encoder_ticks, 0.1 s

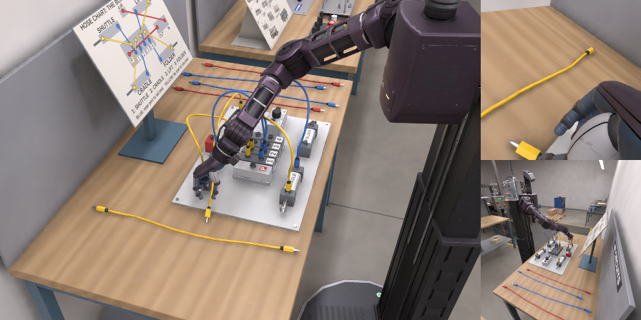R joints 56 23 -94 74 31 -38 84, 543 -8 924, -7 29 -95, 100 2 -7, 12, tips 13 22 105, 12 57 105, 6 36 62, -8 34 56, -18 33 50. Torso joints 872. Base. Camera 392 937 1839, 5 -77 -64, -100 -6 -1
2686,2310,974,2888,2400,1611,2998,12,13,22,105,12,57,105,6,36,62,-8,34,56,-18,33,50,872,0,0,2048

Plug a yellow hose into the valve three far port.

2679,2306,976,2878,2391,1618,2999,11,13,22,105,12,56,105,6,36,62,-8,34,56,-18,33,50,872,0,0,2048
